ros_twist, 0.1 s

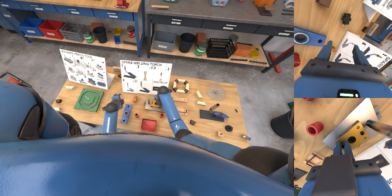R 462 -37 62, 0 0 -100, 51 86 0, 14. L 422 282 137, 63 12 -77, 71 31 63, 65. Base. Camera 91 10 923, 43 7 -90, 17 -99 0

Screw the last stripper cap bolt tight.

right_twist: {linear: {x: 0.000, y: -0.018, z: 0.000}, angular: {x: 0.00, y: 0.00, z: 2.25}}
right_gripper: {position: 0.014}
left_twist: {linear: {x: 0.000, y: 0.000, z: 0.000}, angular: {x: 0.00, y: 0.00, z: 0.00}}
left_gripper: {position: 0.065}
cmd_vel: {linear: {x: 0.000, y: 0.000}, angular: {z: 0.00}}
